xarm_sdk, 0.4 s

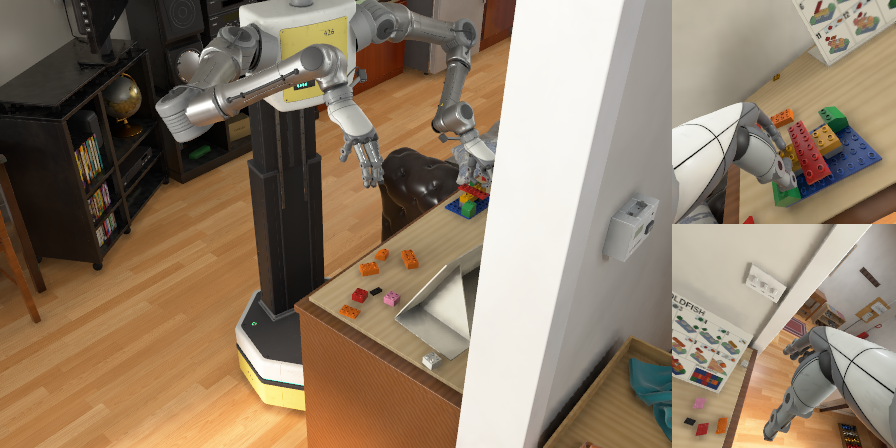R 659 -200 457, 0 0 -100, 100 0 0, 104, tips 9 -10 133, 25 112 135, 7 113 135, -11 113 131. L 400 429 68, 2 1 -100, -97 -25 -2, 7, tips 17 -35 121, 18 -67 122, 7 -48 68, -11 -47 61. Base. Camera 1718 -911 1187, -70 43 -57, 53 85 -2
right.set_servo_cartesian([659.5, -200.2, 457.0, -179.9, 0.1, 90.0])
right.set_gripper_position(850)
right.move_thumb(8.8, -10.0, 133.1)
right.move_index(24.9, 112.2, 134.9)
right.move_middle(6.5, 112.7, 135.3)
right.move_ring(-11.4, 113.1, 131.3)
left.set_servo_cartesian([399.7, 429.1, 67.6, -178.8, 0.0, -75.4])
left.set_gripper_position(54)
left.move_thumb(17.2, -34.9, 120.8)
left.move_index(18.4, -67.1, 122.0)
left.move_middle(7.1, -48.3, 68.4)
left.move_ring(-10.7, -46.5, 60.8)
base.move(0.0, 0.0, 0.0)

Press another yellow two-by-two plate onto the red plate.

right.set_servo_cartesian([659.6, -200.1, 456.7, -179.9, 0.0, 90.0])
left.set_servo_cartesian([398.9, 431.5, 92.7, -178.8, 0.1, -75.4])
left.set_gripper_position(145)
left.move_thumb(16.1, -26.3, 121.9)
left.move_index(17.4, -76.0, 123.1)
left.move_middle(7.1, -47.3, 75.4)
left.move_ring(-10.7, -45.5, 66.8)
base.move(-0.1, 0.1, 0.0)
